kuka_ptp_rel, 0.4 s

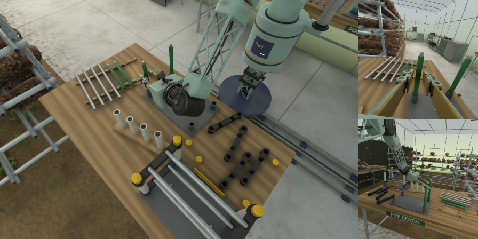R joints -5 64 77 -64 83 -37, 898 -223 162, -18 -91 -37, -98 20 0, 34. Torso joints 150. Camera 1248 312 777, -39 -36 -85, -69 72 1

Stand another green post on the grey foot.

PTP_REL {A1 0.16, A2 -3.10, A3 0.69, A4 0.55, A5 0.66, A6 -2.66}
